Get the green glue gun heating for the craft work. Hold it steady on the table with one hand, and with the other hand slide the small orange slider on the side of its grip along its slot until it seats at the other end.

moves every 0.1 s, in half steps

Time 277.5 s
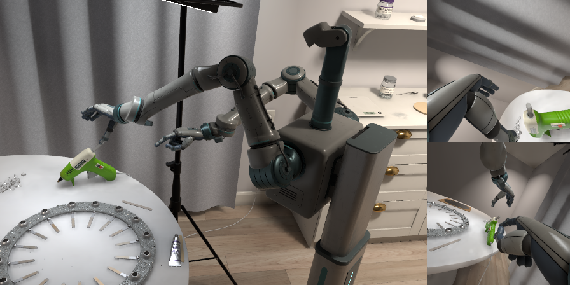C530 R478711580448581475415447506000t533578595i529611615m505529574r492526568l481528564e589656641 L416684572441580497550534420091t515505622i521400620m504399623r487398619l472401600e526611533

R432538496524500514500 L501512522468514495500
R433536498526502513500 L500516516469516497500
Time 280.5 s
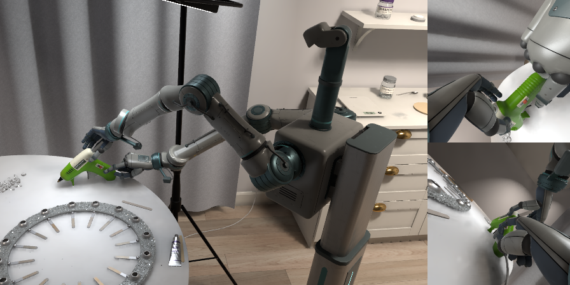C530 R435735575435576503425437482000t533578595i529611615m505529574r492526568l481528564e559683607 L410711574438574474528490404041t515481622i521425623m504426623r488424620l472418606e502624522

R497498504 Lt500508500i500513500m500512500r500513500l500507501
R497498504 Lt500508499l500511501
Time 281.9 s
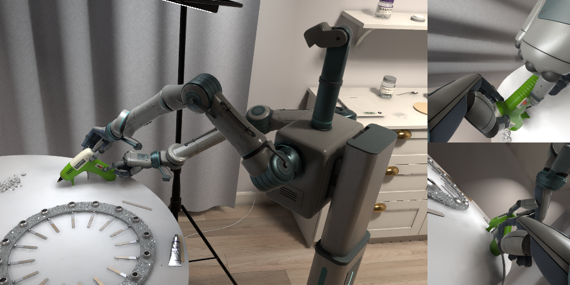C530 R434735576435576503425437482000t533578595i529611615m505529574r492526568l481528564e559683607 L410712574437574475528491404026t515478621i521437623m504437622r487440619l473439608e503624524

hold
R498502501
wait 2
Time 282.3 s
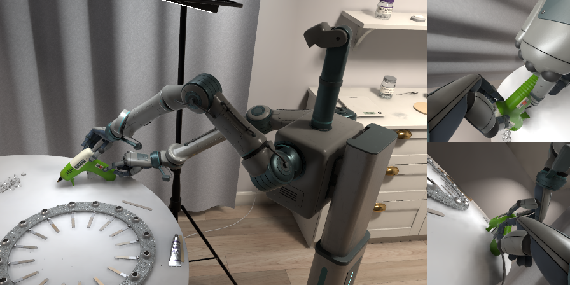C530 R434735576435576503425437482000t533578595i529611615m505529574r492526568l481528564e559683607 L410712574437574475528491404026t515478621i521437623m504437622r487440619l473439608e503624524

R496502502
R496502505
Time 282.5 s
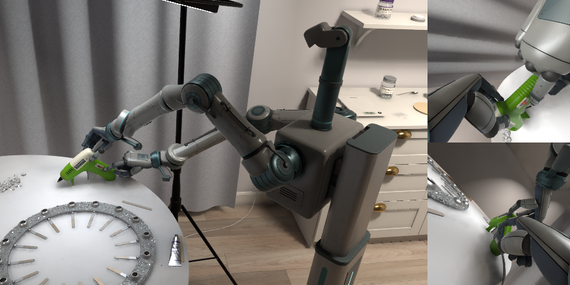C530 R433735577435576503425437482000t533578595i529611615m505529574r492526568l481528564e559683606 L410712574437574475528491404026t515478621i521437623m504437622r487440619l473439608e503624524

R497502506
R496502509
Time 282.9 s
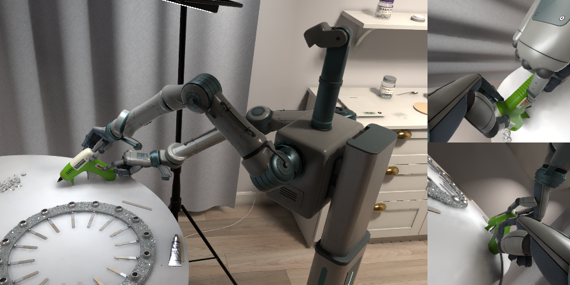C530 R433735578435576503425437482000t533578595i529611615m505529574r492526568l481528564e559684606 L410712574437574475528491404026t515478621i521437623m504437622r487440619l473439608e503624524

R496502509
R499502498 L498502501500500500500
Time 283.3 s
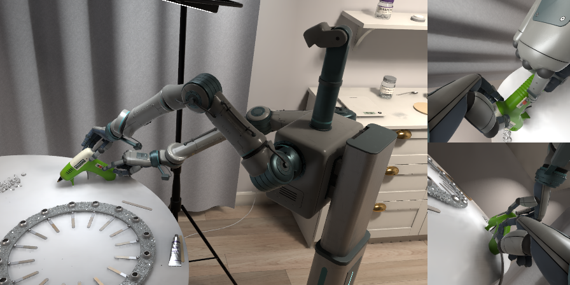C530 R433735578435576503425437482000t533578595i529610615m505529574r492526568l481528564e559684606 L409712574437574475528491404026t516478621i521437623m504437622r487440619l473439608e503624525

hold
hold
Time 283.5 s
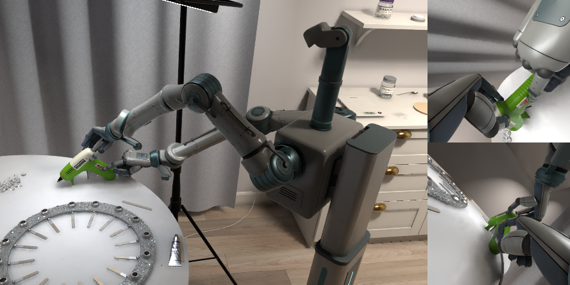C530 R433735578435576503425437482000t533578595i529610616m505529574r492526568l481528564e559684606 L409712574437574475528491404026t516478621i521437623m504437622r487440619l473439608e503624525

hold
R496498500
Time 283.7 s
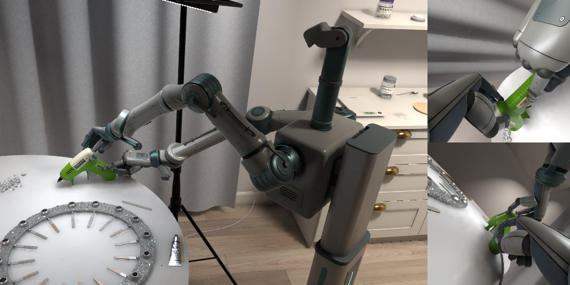C530 R433735578435576503425437482000t533578595i529610616m505529574r492526568l481528564e559684606 L409712574437574475528491404026t516478621i521437623m504437622r487440619l473439608e503624525

R493494499 Lt501472491r501503499
R492494498i500501499
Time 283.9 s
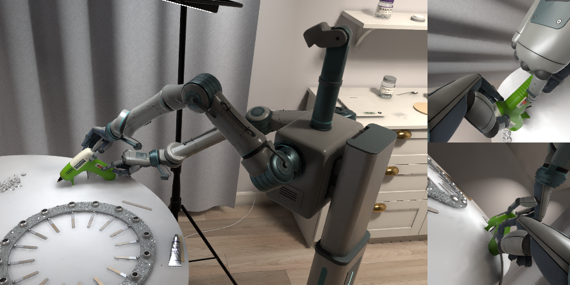C530 R432734578435576503425437482000t533578595i529609616m505529574r492526568l481528564e559684606 L409712574437574475528491404026t516478621i521437623m504437622r487440619l473439608e503624525

R492494498
R492494498 L502504499
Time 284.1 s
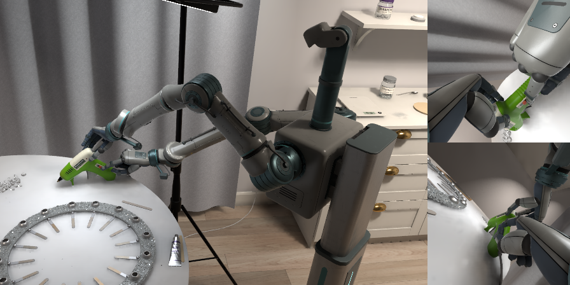C530 R431734578435576503425437482000t533578595i529608616m505529574r492526568l481528564e558683605 L409711574437574475528491404026t515478621i521437623m504437622r488440619l473439608e503624525

R492494498
R493494499i500505498 L504506500
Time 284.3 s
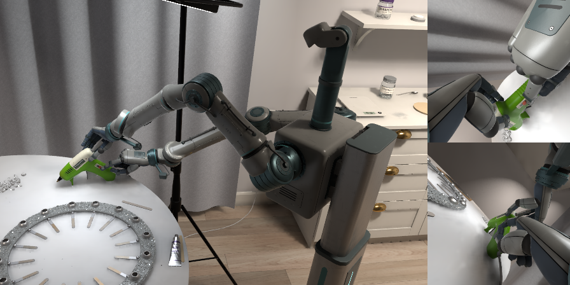C530 R431733578435576503425437481000t533578595i529606617m505529574r492526568l481528564e558683604 L409712574437574475528491404026t515478621i521437623m504437623r488440620l473439608e504624525

R491494500 Lm501510496
R491494500i499508497 L505508502
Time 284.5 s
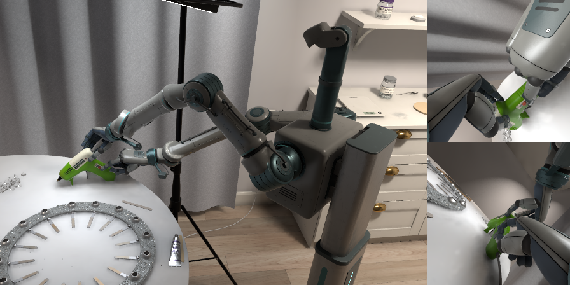C530 R430733577435576503425437481000t533578595i529604618m505529574r492526568l481528564e558683603 L409712574437573475528491404026t514478622i521437623m504436623r487439620l473439608e504624526

R493496499i499510496 L507508501
R493496499i499511496
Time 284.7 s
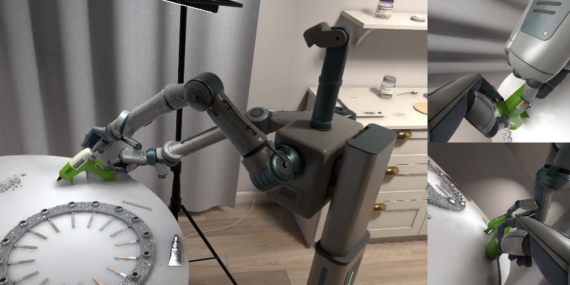C530 R430732577435576503425437481000t533578595i529604618m505529574r492526568l481528564e558683603 L409712574437573475528491404026t514478622i521437623m504436623r488439620l473439608e505624527

R493496499i499512496 L508510502
R494496501i499511496
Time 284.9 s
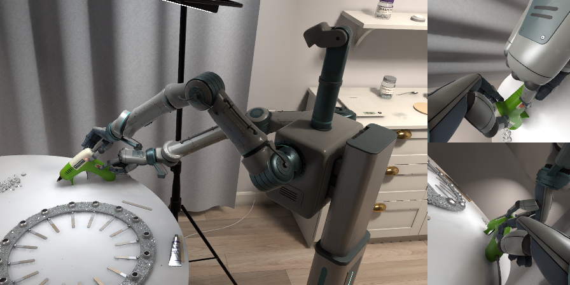C530 R429732577435576503425437481000t533578595i529605618m505529574r492526568l481528564e557683602 L410712574437573475528491404026t513478622i520437623m504436623r488439620l473439608e506624528

R494496501i499510496 L507510501
R492496502i499511495 L507510501
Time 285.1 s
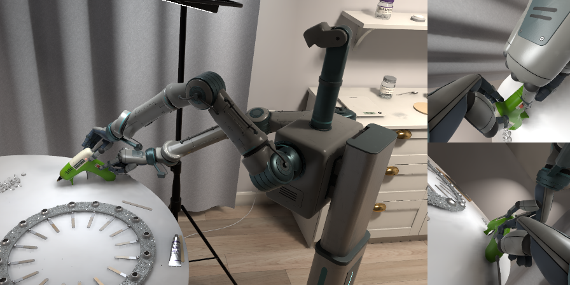C530 R429732577435576503425437481000t533578595i528604619m505529574r492526568l481528564e557683602 L410712574437573475528491404026t513478622i520437623m504436623r487439620l473439608e506624529

R492496502i500512494 L507512501t505472490
Ri500514493
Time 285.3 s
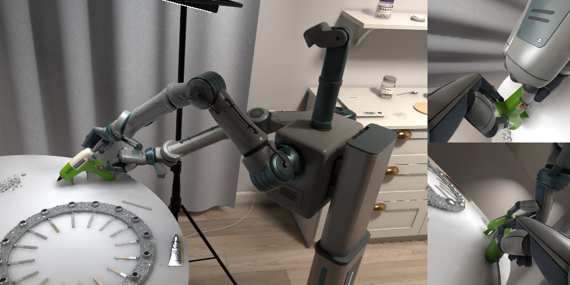C530 R429732577435576503425437481000t533578595i528603619m505529574r492526568l481528564e557683601 L410712574437573475528491404026t513478621i520437623m504436623r487439620l473439608e506624530

hold
hold
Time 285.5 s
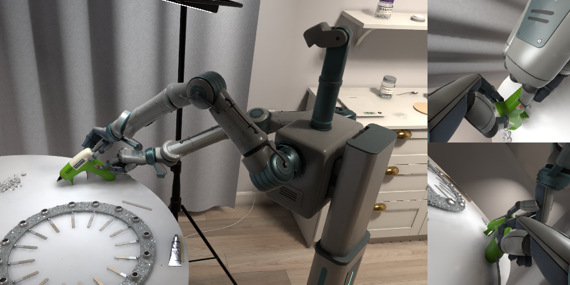C530 R429732577435576503425437481000t533578595i528603618m505529574r492526568l481528564e557683601 L410712574437573475528491404026t513478621i520437623m504436623r487439620l473439608e507624530

Ri499516493
R496498502i499517492 Lt507472490
R504504503 L504510500
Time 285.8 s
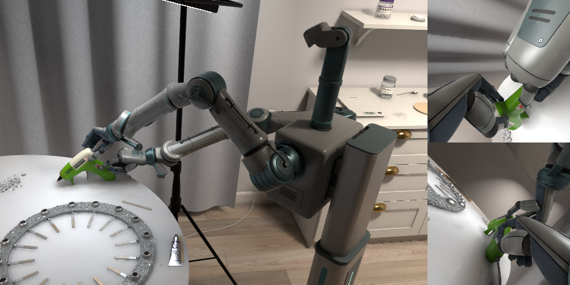C530 R429732577435576503425437481000t533578595i528605617m505529574r492526568l481528564e557683601 L410712574437573475528491404026t513478621i520437623m504436623r487439620l473439608e507624530

R513510502i500518491 L502508499
R520510498i500517491 L500506500
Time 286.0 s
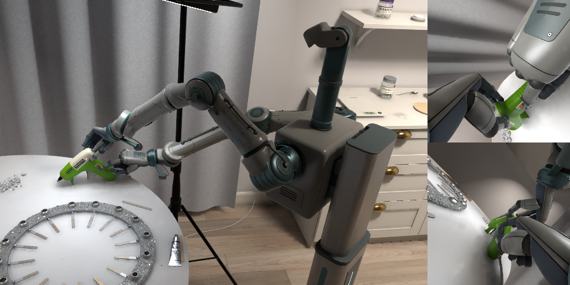C530 R431734577435576503425437481000t533578595i528613614m505529574r492526568l481528564e558683603 L410712574437573475528491404026t514478622i521437623m504437622r488439620l473439608e506624528

R522510490i501514492 L497506499
R524504482i502511493
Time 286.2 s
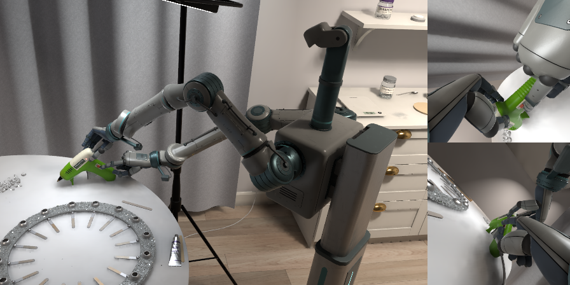C530 R433734575435576503425437482000t533578595i528623608m505529574r492526568l481528564e558683606 L410712574437574475528491404026t514478622i521437623m504437622r488440619l473439608e504624526

R526498481i501498502
R518496488i501491506
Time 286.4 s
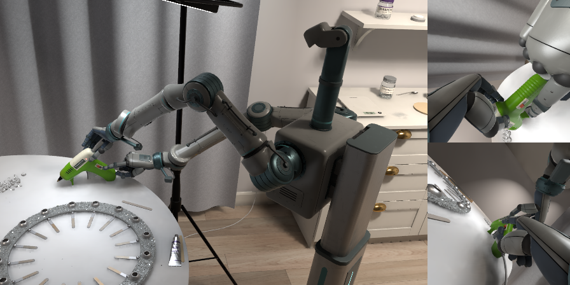C530 R436733573435576503425437482000t533578595i529623609m505529574r492526568l481528564e559680608 L410712574437574475528491404026t514478622i521437623m504437622r488440619l473439608e504624526

Ri500489506 L498506501
Ri500491505
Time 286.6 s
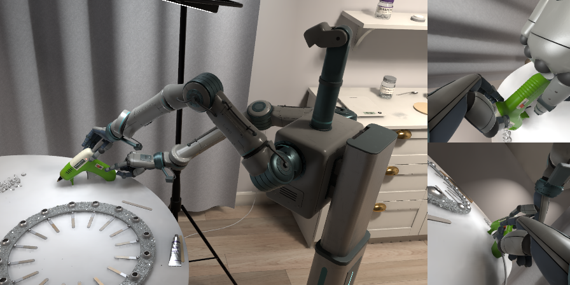C530 R437733573435576503425437482000t533578595i529615613m505529574r492526568l481528564e559679609 L410712574437574475528491404026t514478622i521437623m504437622r488440619l473439608e504624526

Ri500494503
R500502500 L498502501500500500500
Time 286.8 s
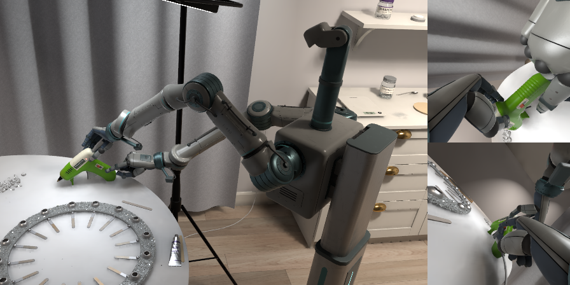C530 R437733573435576503425437482000t533578595i529611615m505529574r492526568l481528564e559679609 L410712574437574475528491404026t514478622i521437623m504437622r488440619l473439608e504624526

Ri500498501
hold
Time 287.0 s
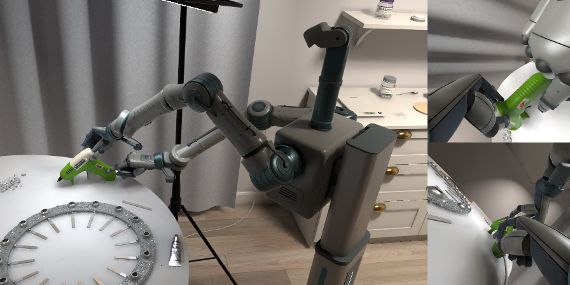C530 R437734573435576503425437482000t533578595i529610616m505529574r492526568l481528564e559679609 L410712574437573475527491404026t515478622i521437623m504437622r488440619l473439608e504624526

hold
L500500500
hold
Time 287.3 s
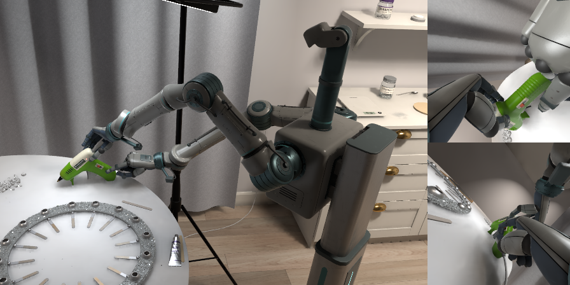C530 R437734573435576503425437482000t533578595i529610616m505529574r492526568l481528564e559679609 L410712574437574475527491404026t515478622i521437623m504437622r488440619l473439608e504624526

L498502501
Lt505471490r500502500
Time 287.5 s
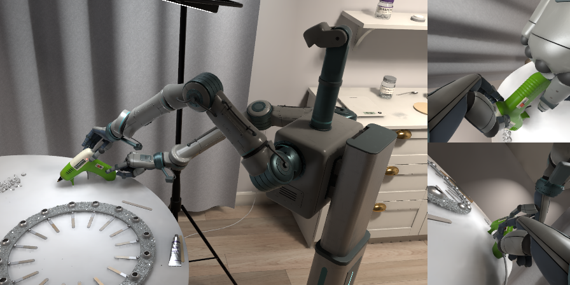C530 R437734573435576503425437482000t533578595i529610616m505529574r492526568l481528564e559679609 L410712574437574475527491404026t516478622i521437623m504437622r488440619l473439608e504624526

Lt505473491i499516495
R502500499 Lt502486496i500508498m500504498r500501500
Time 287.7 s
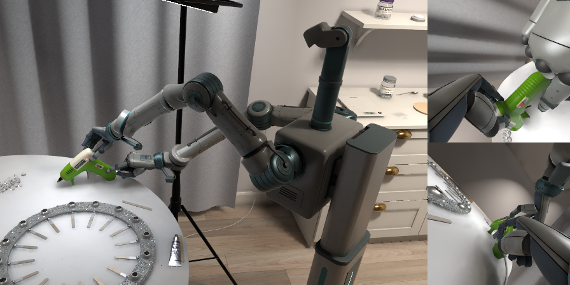C530 R437734573435576503425437482000t533578595i529610616m505529574r492526568l481528564e559679609 L410712574437574475528491404026t516478622i521437623m504437622r488440620l473439608e504624526

R510496497 Lt499500500i501500500m500499500r500499500
R518492495 L501500502t499503500i500498500m500497500r500497500l500497500
